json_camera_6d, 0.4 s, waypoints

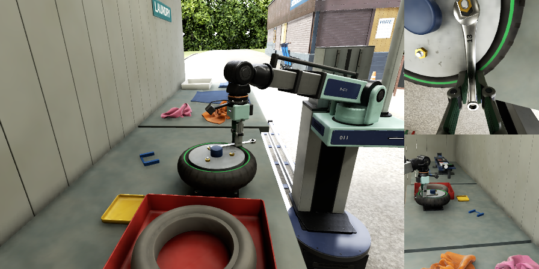R 119 23 786, 4 93 36, -24 -34 91, 12. Base. Camera 429, -3 -93 -36
{"arm": {"position": [0.119, 0.023, 0.786], "rotation": [-0.969, 0.120, -0.215, -0.243, -0.341, 0.908], "gripper": 0.012}, "base": [0.000, 0.000, 0.000]}

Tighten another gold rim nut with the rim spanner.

{"arm": {"position": [0.134, 0.003, 0.788], "rotation": [-0.968, 0.122, -0.219, -0.249, -0.340, 0.907], "gripper": 0.000}, "base": [0.000, 0.000, 0.000]}
